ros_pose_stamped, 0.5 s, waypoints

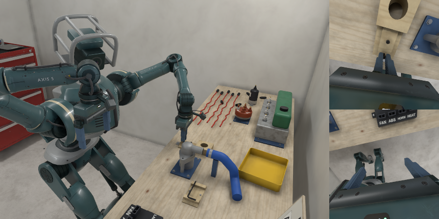R 270 -265 1060, 0 0 -100, 0 -100 0, 110. L 410 206 822, 1 0 -100, -1 -100 0, 8. Base. Camera 735 -789 1480, -36 83 -43, 91 41 3
right_pose: {position: {x: 0.2697, y: -0.2647, z: 1.0597}, orientation: {x: -1.000, y: -0.001, z: 0.000, w: 0.000}}
right_gripper: {position: 0.1100}
left_pose: {position: {x: 0.4099, y: 0.2056, z: 0.8223}, orientation: {x: -1.000, y: 0.003, z: -0.003, w: 0.001}}
left_gripper: {position: 0.0083}
base: {forward: 0.0000, left: 0.0000, turn_left: 0.000}

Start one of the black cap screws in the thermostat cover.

right_pose: {position: {x: 0.2697, y: -0.2651, z: 1.0598}, orientation: {x: -1.000, y: -0.001, z: -0.001, w: 0.000}}
left_pose: {position: {x: 0.4254, y: 0.1839, z: 0.8978}, orientation: {x: -0.934, y: -0.358, z: -0.004, w: 0.001}}
left_gripper: {position: 0.0000}
base: {forward: 0.0005, left: 0.0001, turn_left: 0.000}
